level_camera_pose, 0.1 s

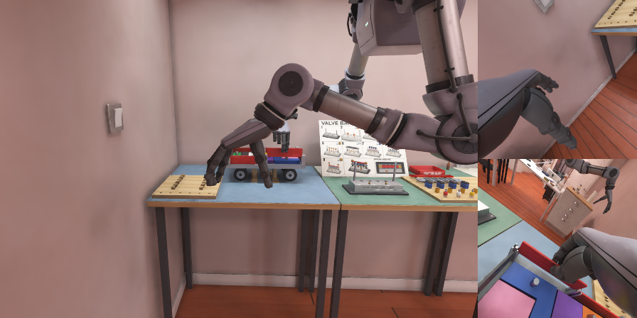R 207 271 1249, 1 100 -8, -2 -8 -100, 0, tips 15 39 124, 21 54 125, 5 54 125, -12 43 55, -28 41 51. L 4 193 573, -1 100 -9, 96 -2 -29, 96, tips 15 12 123, 26 -105 124, 5 -106 125, -16 -106 122, -40 -102 103. Base. Camera 415, 0 24 97, 100 0 0
R552568562501600492498492400000t500500500i500500500m500500500r500500500l500500500 L501548393499600491596498471096t500500500i500500500m500500500r500500500l500500500 B500500500

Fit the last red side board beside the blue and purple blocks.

R552571562501600492498492400000t501511496i499493497m500495498
